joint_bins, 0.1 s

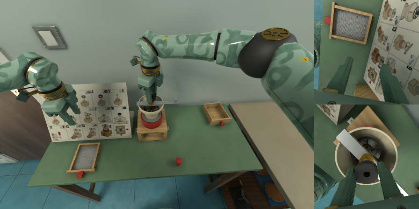R joints 102 5 -106 68 -105 95 -28, 523 -10 1062, -1 0 -100, 86 -51 -1, 35. L joints 96 58 -98 106 -122 101 -73, 450 296 1042, 0 0 -100, 100 -1 0, 44. Torso joints 402. Base. Camera 125 -6 1438, 68 -5 -73, -7 -100 0

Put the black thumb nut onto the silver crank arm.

128 128 128 127 128 128 128 0 128 128 128 128 128 128 128 103 128 128 128 128
